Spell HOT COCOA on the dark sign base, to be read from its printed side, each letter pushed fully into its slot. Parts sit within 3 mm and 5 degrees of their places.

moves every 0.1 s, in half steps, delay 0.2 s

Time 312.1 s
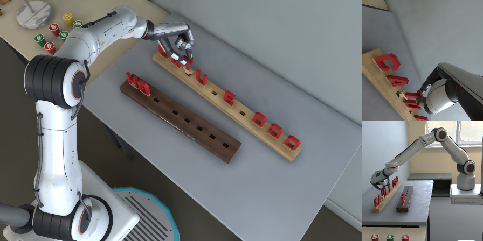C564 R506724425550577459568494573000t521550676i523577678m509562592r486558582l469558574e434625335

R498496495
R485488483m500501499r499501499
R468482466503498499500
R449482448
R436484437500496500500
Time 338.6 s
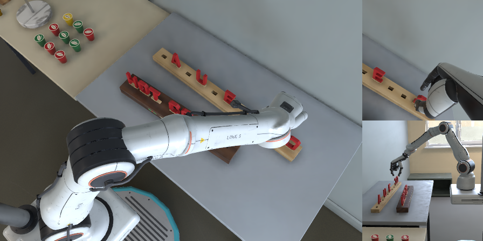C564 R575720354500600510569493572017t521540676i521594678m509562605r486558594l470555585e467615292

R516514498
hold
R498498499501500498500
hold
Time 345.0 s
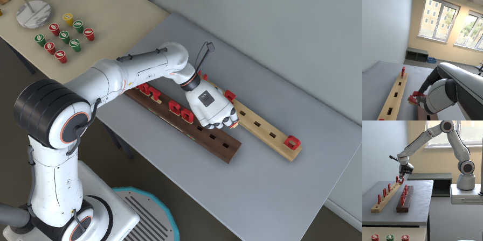C564 R539718358541591506544486411000t521551676i524579678m509564589r486560580l469559572e444611309

R474498507511550511500
R474498505510550512500
R474500507510550512500
R476500508509550514500t503516495r499501499
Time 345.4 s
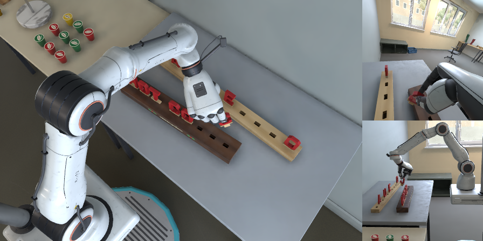C564 R532717359536593497507494400000t521551676i524579678m509564589r486560580l469559572e448616316

R477498504511550515500
R475498503511550517500
R473500503510548519500
R471500502509548521500
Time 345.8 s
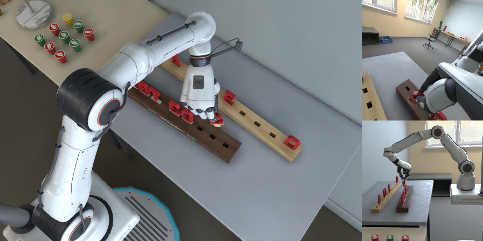C564 R525717360525597492469500405000t522551676i524579678m509564589r485561579l469559572e455621321

R472500500507546520500
R476506495506534517500
R481514495504520512500
R485512494502510507500
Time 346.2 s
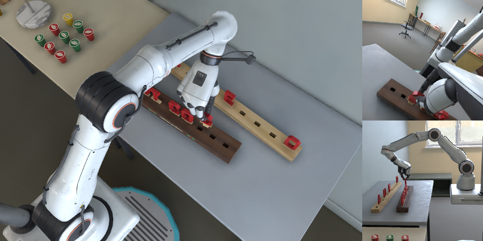C564 R518717361508599492438499421000t522551676i524579678m509564589r485561579l469559572e462626323

R491506496
R495500496501502503500
hold
hold
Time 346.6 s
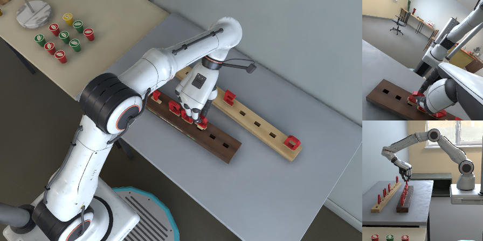C564 R515720360503600492433496426000t522551676i524579678m509564589r485561579l469559572e464627322

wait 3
R501500498
R501500496
hold
hold
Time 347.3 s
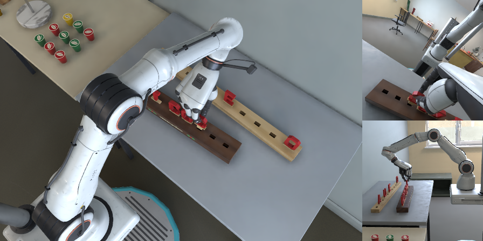C564 R515720360503600492433496426000t522551676i524579678m509564589r485561579l469559572e464627322

hold
R497500501501498498500
R497502503501496498500
R497506501
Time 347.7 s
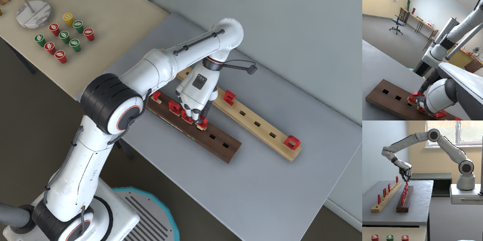C564 R515720360503600492433496426000t522551676i524579678m509564589r485561579l469559572e464627322

R499510497
R499512497
R499510497
R499508497
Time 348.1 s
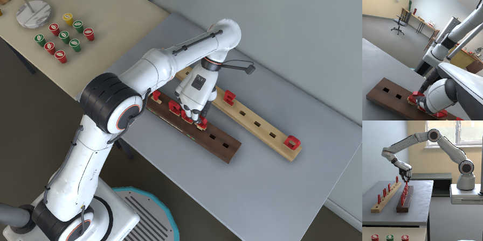C564 R515722360503600492434497425000t522551676i524579678m509564589r485561579l469559572e464627322

R499506497
hold
hold
hold
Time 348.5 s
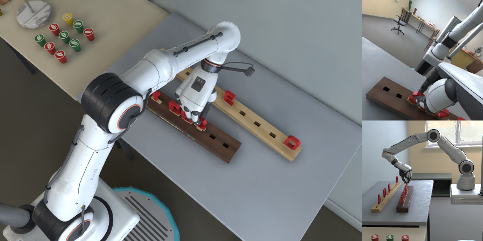C564 R515724360503600492434497425000t522551676i524579678m509564589r485561579l469559572e464627323

R498504499
R498510499
R501514498t504516495i502486495
R501512498
R499508497
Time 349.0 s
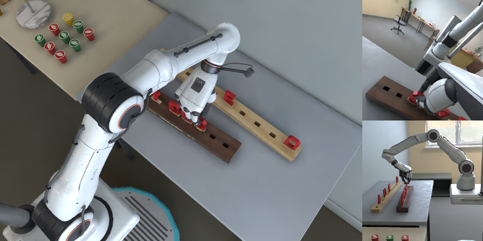C564 R515726361503600492434497425000t522551676i524579678m509564589r485561579l469559572e464628323

R499504497
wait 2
Rt501508498i501492498
Rt500499500i500499500
R501498498i500501500
Rt501499500i500501500
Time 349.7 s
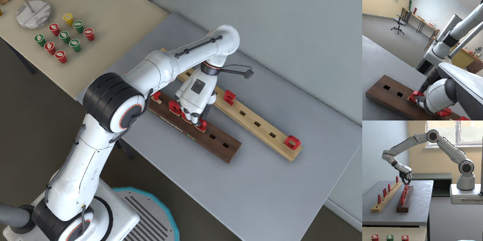C564 R515727361503600492434497425000t522551676i524579678m509564589r485561579l469559572e465628324

R499498497t501499500i500502500
R499492497t501498500i500503500
R501472498t499491500i498511499m500499506r500498505l501498504
R508454497503498499500t499490500i498512500l500498504
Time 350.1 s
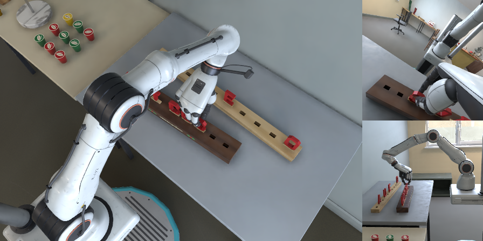C564 R515727360503600492434497425002t523549676i523581678m509563589r485561579l469559572e465628324

R528460489503484497500t499493500m500499511r501496506l501496505
R550478483503468493500r500499507l501498506
R556492483503456493500m499501506r500499506
R551496483501450492500m499500503r500501505l500501504
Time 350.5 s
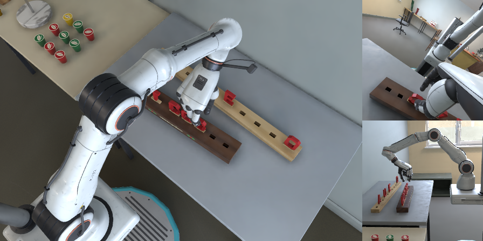C564 R518720360505600495438499421017t522539676i522593678m509562596r486558585l469556577e463626321

R546496486498448493500m500500503r500500503l501500503
R542496486498448495500m500500503r500500503
R541496488495448496500m500500503
R538496489493448497500l500500501
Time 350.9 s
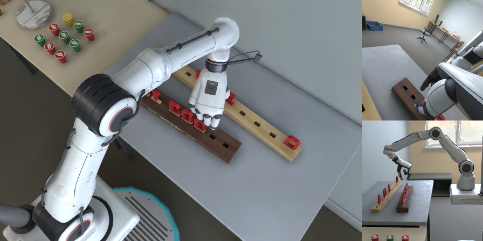C564 R531719356511599499475502403018t522539676i522594678m509562603r486557592l470555583e460622319

R536498490490448498500
R536498490490450498500
R535498492490450498500
R535498492489448500500
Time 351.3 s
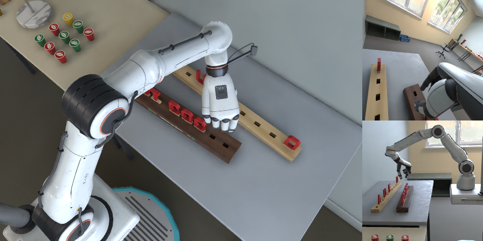C564 R539719354512599499509498400018t522539676i522594678m509562605r486557594l470555585e458620317

R533498491487450501500
R534498494485450501500
R534498494485450501500
R533498493484450502500
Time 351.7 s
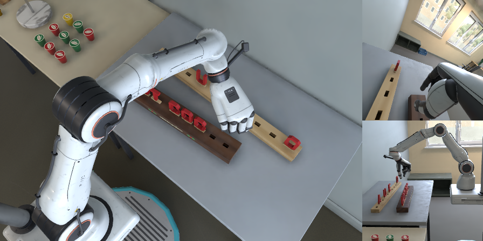C564 R547718352511599495546490412018t522539676i522594678m509562605r486557594l470555585e455617314

R533498493484450502500
R533500493482452502500
R533500493480452501500
R532500495480452501500
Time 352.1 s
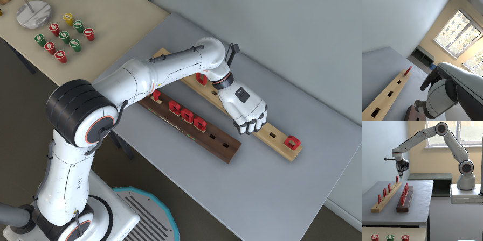C564 R554718351512598487576483437018t522539676i522594678m509562605r486557594l470555585e454615310

R533500493480452501500
R533500493480452501500
R534500494480452501500
R535500492478452500500
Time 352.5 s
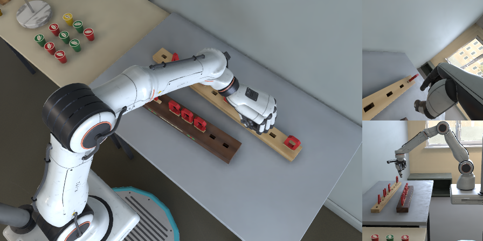C564 R562718349516596476593477471018t522539676i522594678m509562605r486557594l470555585e454614307

R535502492478454500500
R535502492477454500500
R538502491477454500500
R538502489477454500500
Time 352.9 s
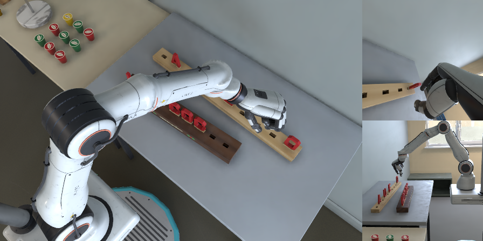C564 R572718347526590466597478514018t522539676i522594678m509562605r486557594l470555585e455613304

R543504489475454499500
R545504489475454499500
R552506488475456497500
R555508485478460496500
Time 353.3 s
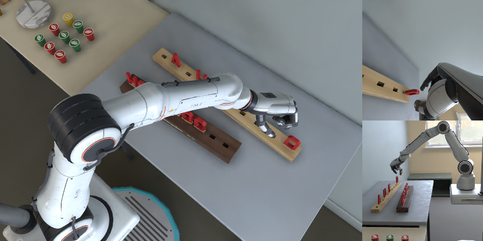C564 R580719345536584460587484546018t522539676i522594678m509562605r486557594l470555585e458613302

R546518486485472499500
R535522488492484499500
R517516494
R507504498501498498500
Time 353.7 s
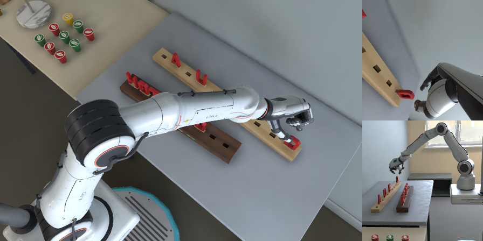C564 R593722342549576458570495571018t522539676i522594678m509562605r486557594l470555585e465617301

hold
hold
hold
hold
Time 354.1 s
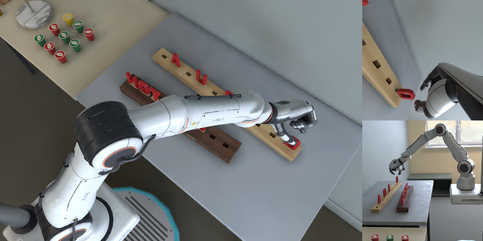C564 R595723342550576458569494572018t522539676i522594678m509562605r486557594l470555585e466618301

hold
R497498501
hold
hold
hold
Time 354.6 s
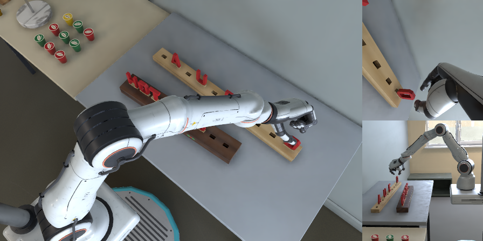C564 R595723342550576458569494573018t522539676i522594678m509562605r486557594l470555585e466618301

R497510497t500504500i500494500
R497522497500498500500
R499528497t500504500i500494499
R501526498t499503500i500494500
R498522499t499503500
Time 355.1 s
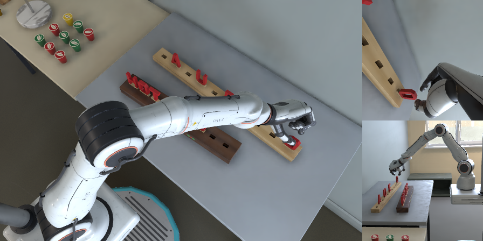C564 R595726342550576459568494573013t522542676i522590678m509562606r486557594l470555585e467618301

R498512499t500503500i501495500
R498502499501500498500t500504500i501494500
Rt500504500i501494500
Rt500504500i500494500
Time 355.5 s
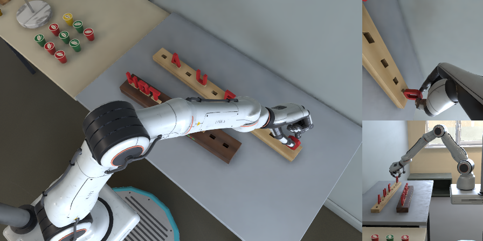C564 R595731342551576459568494573006t521546676i522584678m509562606r486557594l470555585e469620302

Rt500501500i500495500
Rt501505498i501493497m500500499r500500499l500501499
Rt501512496i502487495m500500495r500500496l501501496
Rt502518494i503484493
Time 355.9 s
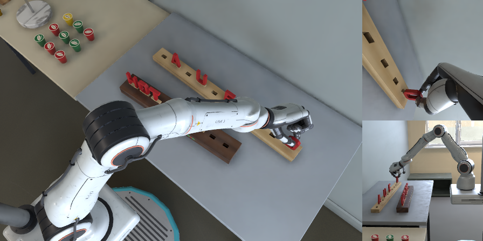C564 R595731342551575459568494573001t521548677i523579679m509562606r486557594l470555585e469620302

R498492499m500500495r500500496l501501496
R498486499t502517495i503484494m500500495r500500496l501501496
R498474499r500500496
R498466499m500500496r500501496l500501497
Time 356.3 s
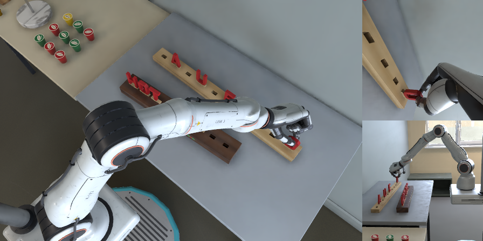C564 R595730342551575459568494573000t522549676i523577678m509562600r486557590l470556580e469620302

R498468499m500500496r500501496l500501497
R496478499
R499488497m500500496r499501496l500501497
hold
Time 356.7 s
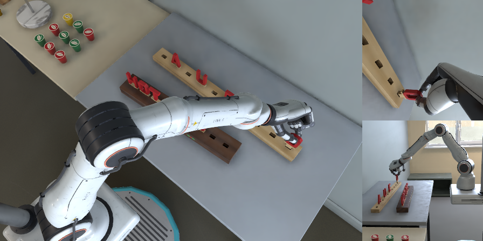C564 R595725342551575459568494573000t522550676i524577678m509562595r486558584l470558576e467618301

Rm500501497r500502498l500501498
R498498499
R494496500m500502498r500502499
R475490497
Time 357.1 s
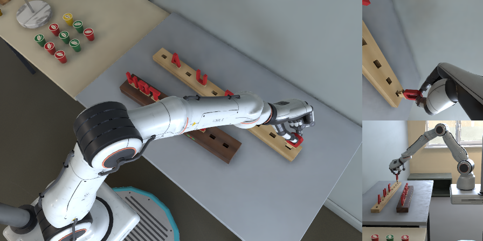C564 R595723342551576459568494573000t522550676i524577678m509563590r486559580l469559573e466617301

R454484497
R428484502500498500500
R409488508
R398492514500498500500
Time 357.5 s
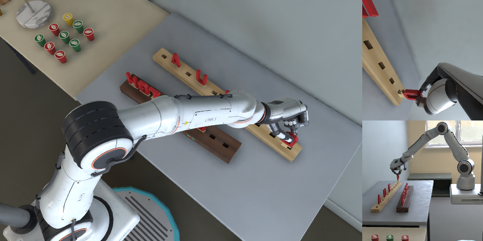C564 R588721342551575459568493573000t521550676i524577678m509565589r486561580l469559572e462615300

R394492519
R391494520497498501500
R393496521497498501500
R391496520499498502500
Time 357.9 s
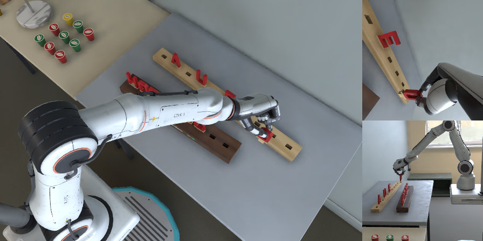C564 R566719346553575461566492575000t521550676i524577678m509565589r486561580l469559572e449608296

R392496518499498502500
R395498517499498502500
R398502514
R417508504
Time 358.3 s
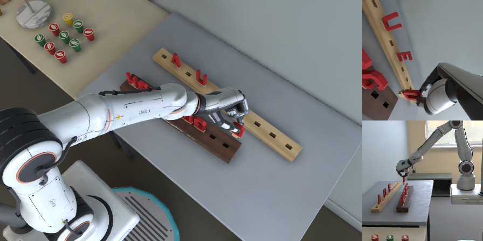C564 R543718351555575462564492576000t521550676i524577678m509565589r486561580l469559572e436604291

R441514497499500502500
R467514496
R484508498
R494504498
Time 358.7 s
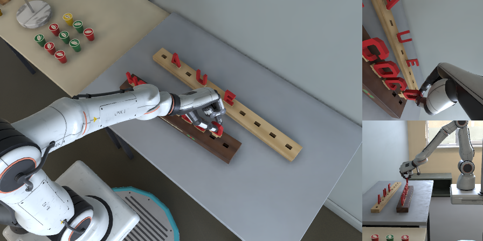C564 R527720352556574463563491577000t521550676i524577678m509565589r486561580l469559572e429602286

hold
R499500497499500502500
hold
hold
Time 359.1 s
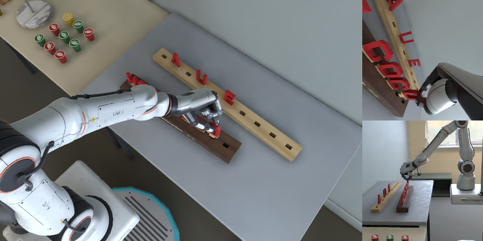C564 R526721352555575462563492577000t521550676i524577678m509565589r486561580l469559572e428602286

hold
hold
R501500498
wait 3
R502502501
R505506504
R503508503
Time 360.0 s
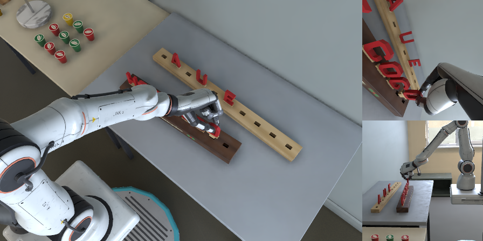C564 R526721352554575462563493577000t521550676i524577678m509565589r486561580l469559572e428602286

R500508500
R499510497
R499512497
R501510498
